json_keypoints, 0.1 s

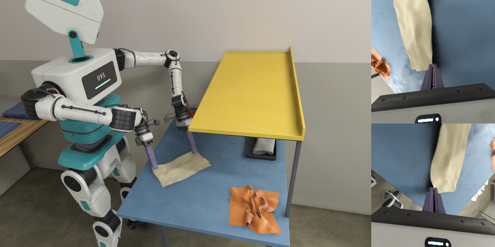R 325 1 24, 37 -29 -88, 68 -55 47, 2. L 461 169 22, 36 -29 -88, -69 55 -47, 2. Base. Camera 887 -815 841, -36 77 -52, 92 37 -9
{"right": {"points": [280.6, 36.3, 130.0, 317.7, 7.2, 19.0, 333.0, -5.2, 29.7]}, "left": {"points": [417.0, 204.6, 128.5, 452.9, 175.7, 17.2, 468.4, 163.3, 27.7]}, "base": [0.0, 0.0, 0.000]}

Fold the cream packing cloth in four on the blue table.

{"right": {"points": [281.7, 35.3, 130.9, 310.9, 11.8, 15.0, 340.1, -11.8, 34.8]}, "left": {"points": [416.9, 203.7, 130.5, 446.1, 180.2, 14.5, 475.3, 156.7, 34.3]}, "base": [0.1, -0.1, 0.000]}
